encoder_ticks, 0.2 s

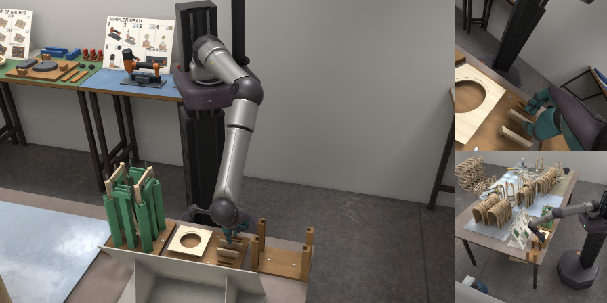R joints -3 91 -33 53 -131 -84 0, 520 -75 53, 0 0 -100, -83 56 0, 18, tips 15 30 125, 24 63 126, 6 64 126, -10 40 66, -21 39 59. Torso joints 811. Base. Camera 1538 -387 1086, -80 24 -55, 30 95 -2
2016,3086,1669,2656,555,1092,2048,18,15,30,125,24,63,126,6,64,126,-10,40,66,-21,39,59,811,0,0,2048

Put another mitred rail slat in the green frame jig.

2023,3117,1672,2626,563,1102,2053,19,15,30,125,24,64,126,6,64,126,-10,40,66,-21,39,60,811,0,0,2048
